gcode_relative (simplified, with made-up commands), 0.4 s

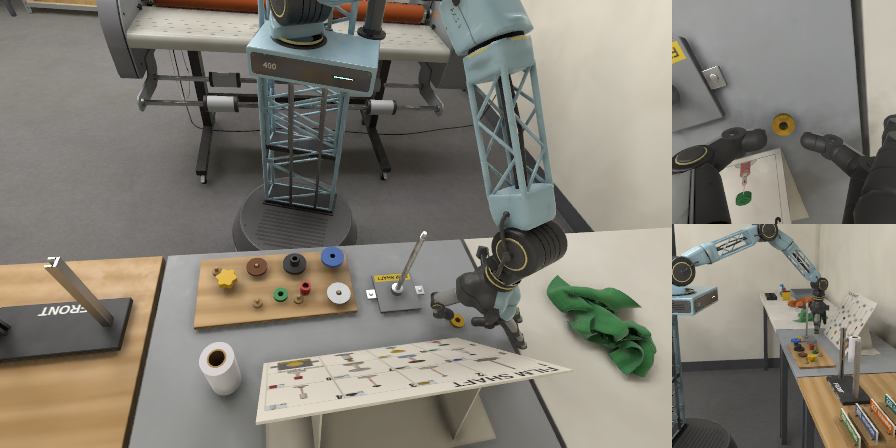R 702 507 26, 0 0 -100, 7 100 0, 40, tips 0 -33 158, 30 125 157, 0 31 160, -30 124 157. Base. Camera 1073 194 701, -66 0 -75, -13 99 11

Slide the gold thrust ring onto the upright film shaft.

G91 G1 X-5.6 Y0.4 Z-20.4 A0.0 B0.0 C0.0 S40.1
